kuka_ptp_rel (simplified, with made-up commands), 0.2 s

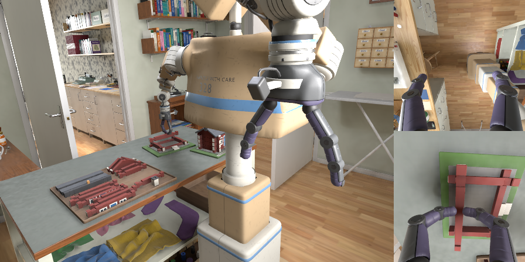R joints -58 62 -89 21 65 21 45, -210 -698 67, 0 0 -100, 15 99 0, 10, tips 0 -13 131, 0 13 131. L joints 127 -13 110 84 84 37 -67, 408 391 398, 0 0 -100, 0 -100 0, 126, tips 0 75 146, 0 -74 147. Torso joints 629. Base. Camera 769 570 575, -67 -68 -30, -70 71 -5

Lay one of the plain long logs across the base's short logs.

R: PTP_REL {A1 0.28, A2 0.42, A3 -1.33, A4 0.71, A5 0.35, A6 -1.08, A7 0.19}
R: GRIP(0.0)
